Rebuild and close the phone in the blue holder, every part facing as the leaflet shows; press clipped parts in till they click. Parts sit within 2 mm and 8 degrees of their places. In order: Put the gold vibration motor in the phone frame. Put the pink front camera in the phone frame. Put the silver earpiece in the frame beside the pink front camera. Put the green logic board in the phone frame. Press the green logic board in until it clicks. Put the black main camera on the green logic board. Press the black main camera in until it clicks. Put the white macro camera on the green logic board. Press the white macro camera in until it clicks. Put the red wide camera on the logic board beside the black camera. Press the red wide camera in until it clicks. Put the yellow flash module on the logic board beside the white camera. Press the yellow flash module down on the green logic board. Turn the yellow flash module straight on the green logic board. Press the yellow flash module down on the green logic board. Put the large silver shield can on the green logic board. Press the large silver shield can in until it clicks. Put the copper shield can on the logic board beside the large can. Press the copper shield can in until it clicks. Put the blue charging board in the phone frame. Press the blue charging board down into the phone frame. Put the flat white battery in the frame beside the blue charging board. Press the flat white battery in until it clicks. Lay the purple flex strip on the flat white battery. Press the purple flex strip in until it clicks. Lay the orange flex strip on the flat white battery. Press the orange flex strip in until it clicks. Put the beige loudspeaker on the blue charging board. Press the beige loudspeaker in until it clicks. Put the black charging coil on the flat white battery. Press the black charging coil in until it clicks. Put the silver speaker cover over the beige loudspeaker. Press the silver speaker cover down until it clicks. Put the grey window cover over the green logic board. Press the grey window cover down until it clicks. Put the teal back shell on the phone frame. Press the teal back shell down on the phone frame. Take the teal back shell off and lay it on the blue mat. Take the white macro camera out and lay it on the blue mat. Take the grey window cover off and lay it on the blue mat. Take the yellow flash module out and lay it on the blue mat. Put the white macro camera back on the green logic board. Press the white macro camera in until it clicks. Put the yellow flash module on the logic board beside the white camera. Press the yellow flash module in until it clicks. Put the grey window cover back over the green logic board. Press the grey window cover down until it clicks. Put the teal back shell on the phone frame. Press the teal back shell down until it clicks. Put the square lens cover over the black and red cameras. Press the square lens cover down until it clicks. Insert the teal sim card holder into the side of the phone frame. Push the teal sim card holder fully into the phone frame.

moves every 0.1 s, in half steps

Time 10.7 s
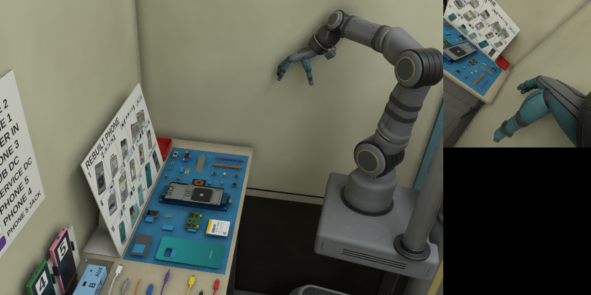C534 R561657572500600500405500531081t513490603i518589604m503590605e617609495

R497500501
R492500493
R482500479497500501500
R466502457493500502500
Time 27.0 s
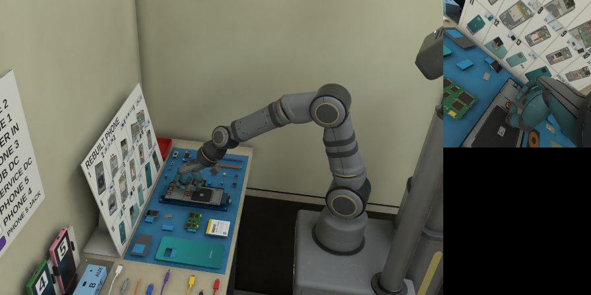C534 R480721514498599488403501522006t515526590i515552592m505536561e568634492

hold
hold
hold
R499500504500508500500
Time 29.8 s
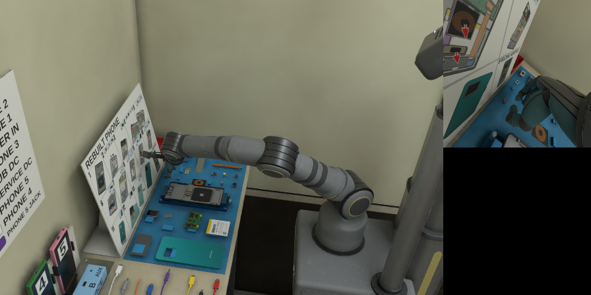C534 R464724537483598502518501598005t515527591i515552591m505536563e536658471

R495508509500516500500
R498506506500508500500
R499504504500504500500
hold
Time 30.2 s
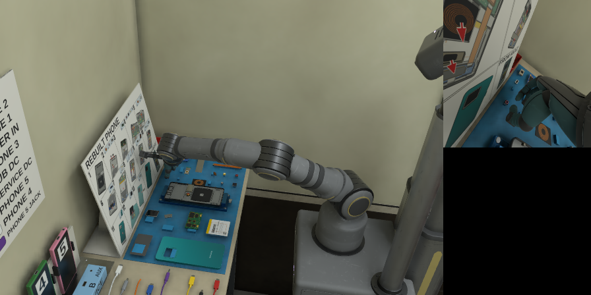C534 R464725538483599503523501597005t515527591i515552591m505536563e534661472

R499500502500502500500
hold
hold
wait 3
R492508506500498500500
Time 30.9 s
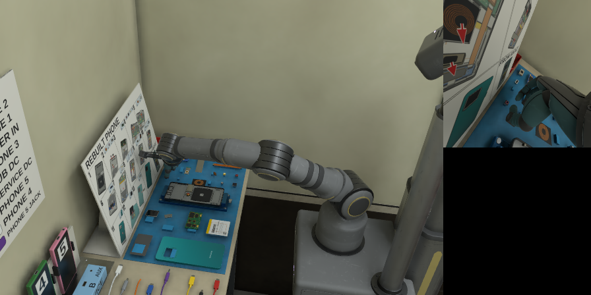C534 R464725538483599503524501597005t515527591i515552591m505536563e534661472

R484516510
R486520510
R492516506502498501500
R499510502
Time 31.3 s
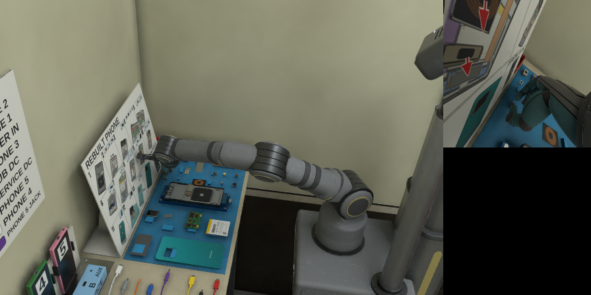C534 R461728539483599503523501597005t515527591i515552591m505536563e532664473

R500506500
hold
R499502502
Rt500503500i500498501
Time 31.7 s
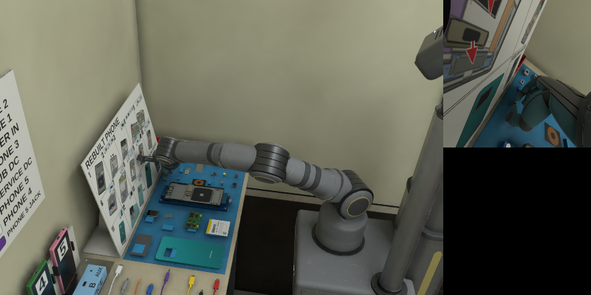C534 R461729539483598504522500597005t515527591i515552591m505536563e532664473

Rt500505500i501496501
Ri501495500
Rt500504500i501494500
Rt500499499i500499499
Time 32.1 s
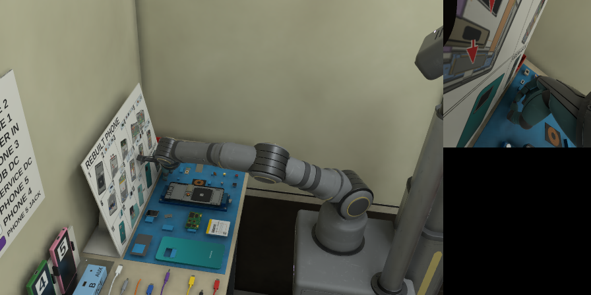C534 R461729539483598504522500597000t515531591i516548592m505536563e532664473

Rt500501498i500498498m500500499
Rt500503497i500497497m500500497
R502496501
R502490501m500500497
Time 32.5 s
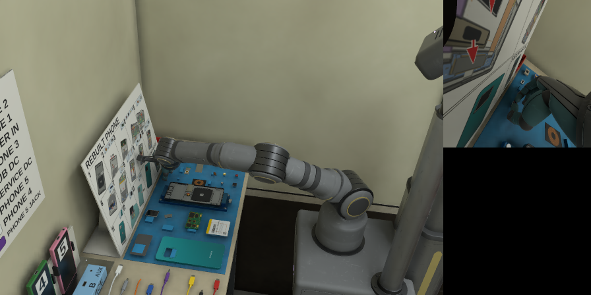C534 R461729539483598504522500597000t515530590i516547591m505536561e532664473

R502478494m500500497
R503470484
R507464458m500500497
R512466432498500499500
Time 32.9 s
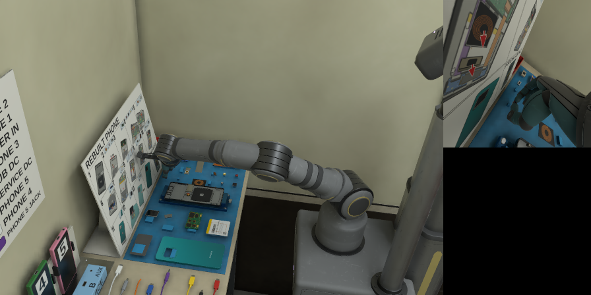C534 R462725538483598504522500597000t515530590i516547591m506537558e534662471

R517472411
R518484405i500497499m500500498
R516498413
R514506427
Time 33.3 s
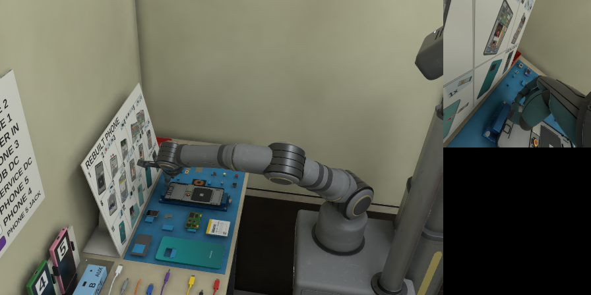C534 R465721520483598503522501598000t515531589i515547591m506537555e540657462

R509510453
R506510470
R502508486
R500506494
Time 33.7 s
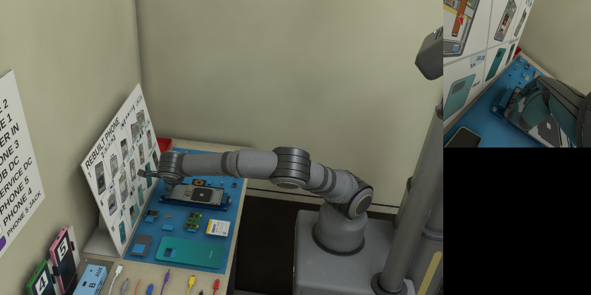C534 R466723513483598503522501597000t515531589i515547591m506537555e542657459

R501504498
hold
hold
hold
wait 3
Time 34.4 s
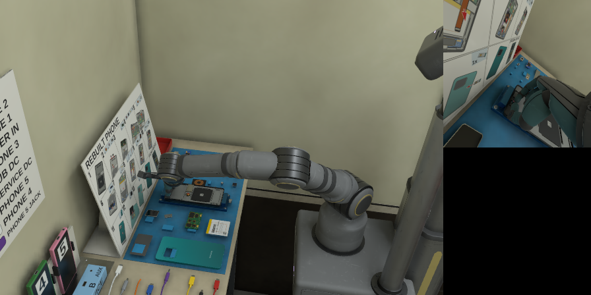C534 R466724512483599503522501597000t515531589i515547592m506537555e542657459

R510500501
R518500502
R523500501
R519500500
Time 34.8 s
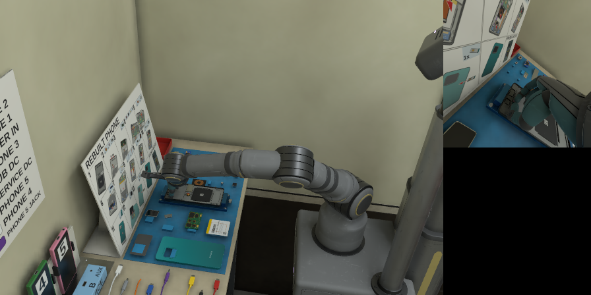C534 R469724512483598503522501598000t515531589i515547592m506537555e544655458

R513502500
R508502501
R506504502
Rt500502500m500501500
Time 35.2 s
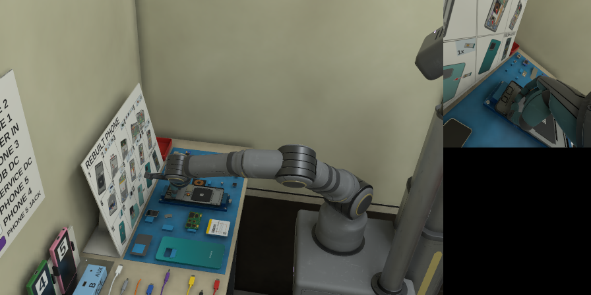C534 R471724512483599503522501597000t515531589i515547592m506537555e545654457

Rt500501500i500499500m500501500
Rt500499500i500501500m500499500
Rt500498500i500502500m500499500
Rt500497500i500503500
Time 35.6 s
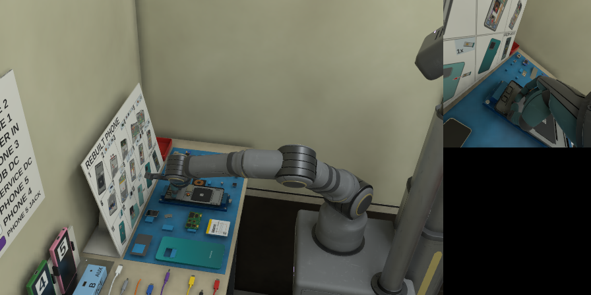C534 R471724512483599503522501597000t515530590i515548592m506536555e545654457

Rt500495500i499505500m500500502
Ri499505500m500500504
Rm500500505
Rt500499501m500500505
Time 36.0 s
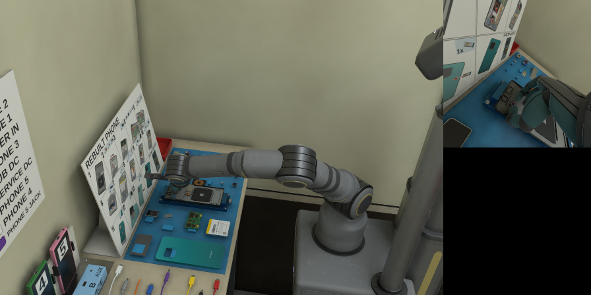C534 R471724512483599503522501597007t515526590i515553592m506536559e545654457

Rt500499501m500500504
hold
hold
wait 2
R497500501500506500500t500501500i500499500
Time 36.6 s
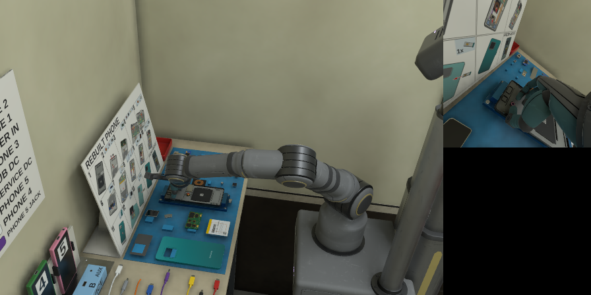C534 R471724512483599503522501597008t515525591i515554592m506536562e545654457

R494502498499512502500
hold
R498502499498506499500
hold
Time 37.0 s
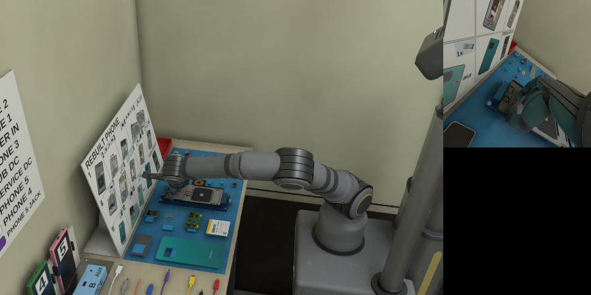C534 R470725512483598503528502596007t515526591i515553592m506536562e543656457

hold
R499500502
Rt500501500i500497500
Rt500504500i501495500
Ri501495500
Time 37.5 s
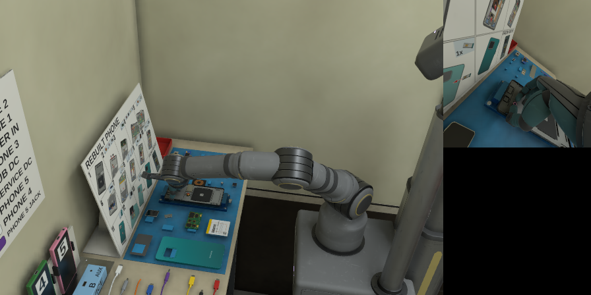C534 R470725512483599503528502596003t515528591i515550592m506536562e543656458

Ri501495500
Rt500503500i501495500
Ri500495500
Rt500500499i500499499
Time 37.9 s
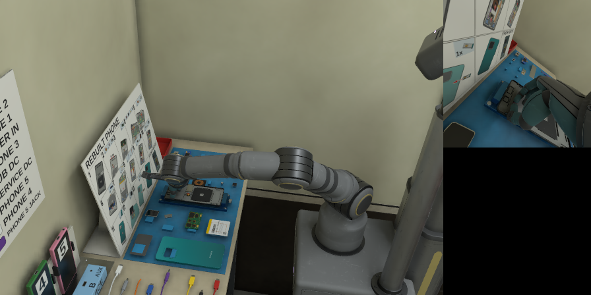C534 R470725512483599503528502596000t515530591i516546593m506536562e543656458

Rt500502497i500497497m500501498
Rm500500497
R499496502t501505498i501496498
R497490501m500500497
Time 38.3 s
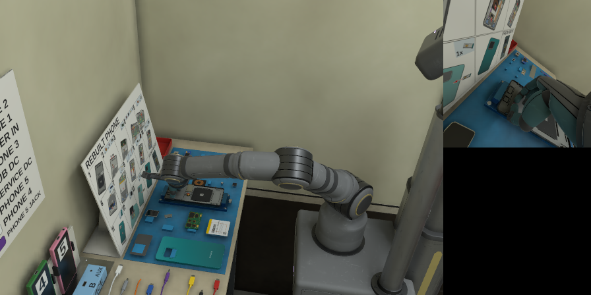C534 R470725512483599503528502596000t515529590i516546592m506536559e543656458

R491486503500496500500
R481484506502494501500t500504499m500500497
R479492508502492501500
R483502507500494500500
